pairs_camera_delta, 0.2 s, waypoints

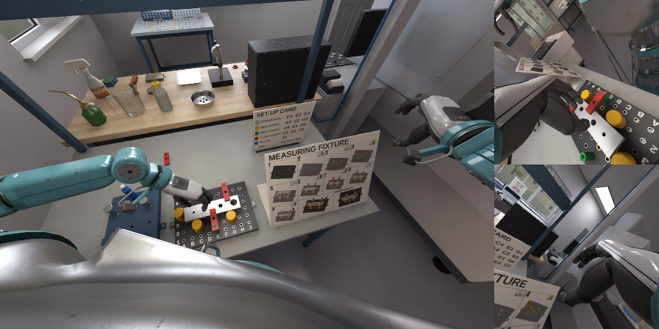R 378 -94 413, 14 6 99, 20 -98 3, 65, tips 15 6 125, 24 87 125, 7 87 126. L -162 127 536, 1 59 81, -100 2 0, 33, tips 15 -23 124, 24 -71 125, 6 -71 125. Base. Head 14 53. Camera 660, 0 -60 -80

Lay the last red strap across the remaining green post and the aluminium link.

R: position x=-1 y=-1 z=+0 rotation rx=-0.1 ry=+0.1 rz=+0.0 grip=+1 thumb thumb_x=+0 thumb_y=+0 thumb_z=+0 index index_x=+0 index_y=+0 index_z=+0 middle middle_x=+0 middle_y=+0 middle_z=+0 | L: position x=-1 y=+0 z=+1 rotation rx=+0.0 ry=+0.1 rz=-0.1 grip=-1 thumb thumb_x=+0 thumb_y=+0 thumb_z=+0 index index_x=+0 index_y=+0 index_z=+0 middle middle_x=+0 middle_y=+0 middle_z=+0 | base forward=-14 left=+52 turn_left=-6.3
